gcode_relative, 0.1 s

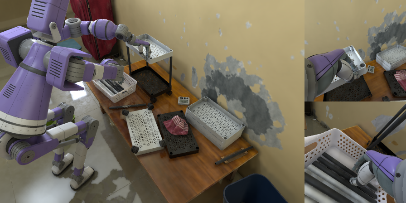R 605 38 46, -12 3 -99, 96 -23 -13, 24, tips 15 27 124, 21 67 126, 4 67 125, -12 67 121. L 626 -245 352, -12 -35 -93, -90 44 -5, 0, tips 15 -37 124, 20 -49 125, 4 -49 124, -12 -47 120. Base. Camera -369 -972 1164, 59 42 -69, 56 -83 -3

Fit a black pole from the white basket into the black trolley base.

T1 G91 G1 X-5.8 Y0.5 Z-2.3 A0.4 B2.0 C0.0 S24.2
